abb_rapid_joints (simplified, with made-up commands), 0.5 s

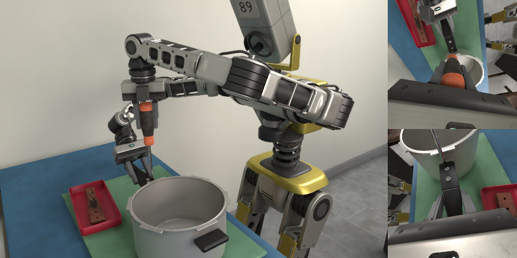R joints 78 53 -90 93 -53 55 -69, 461 -124 122, -3 74 -67, 100 3 -1, 40. L joints 113 -1 -89 62 -70 101 -53, 457 -51 323, 0 0 -100, -88 48 0, 35. Torso joints 456. Base. Camera 766 728 611, -47 -81 -35, -86 52 -3
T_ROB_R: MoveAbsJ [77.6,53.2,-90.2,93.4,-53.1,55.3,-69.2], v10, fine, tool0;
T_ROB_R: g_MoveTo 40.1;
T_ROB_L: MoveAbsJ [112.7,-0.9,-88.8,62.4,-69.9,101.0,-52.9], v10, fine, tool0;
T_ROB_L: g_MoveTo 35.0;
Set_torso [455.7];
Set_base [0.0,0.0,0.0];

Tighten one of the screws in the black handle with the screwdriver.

T_ROB_R: MoveAbsJ [77.5,53.2,-90.3,93.3,-53.1,55.2,-69.3], v10, fine, tool0;
T_ROB_R: g_MoveTo 30.1;
T_ROB_L: MoveAbsJ [117.0,-1.3,-95.9,62.2,-63.1,97.1,12.9], v60, fine, tool0;
T_ROB_L: g_MoveTo 25.1;
Set_torso [456.8];
